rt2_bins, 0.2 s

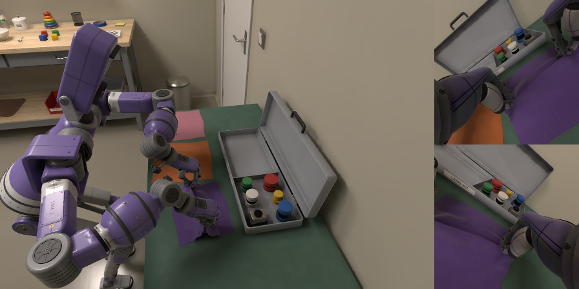R 510 -341 848, 3 0 -100, 100 0 3, 0, tips 16 39 123, 23 47 125, 7 46 125, -10 43 56. L 476 -160 849, 4 0 -100, -100 0 -4, 0, tips 16 -39 124, 24 -51 125, 6 -51 124, -10 -43 56. Base. Camera 456 -856 1613, 13 76 -64, 99 -17 0

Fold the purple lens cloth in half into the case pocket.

0 127 128 134 128 128 128 255 128 128 128 128 128 128 128 128 128 128 128 128 129 128 134 128 128 128 255 128 128 128 128 128 128 128 128 128 128 128 128 128 128 128
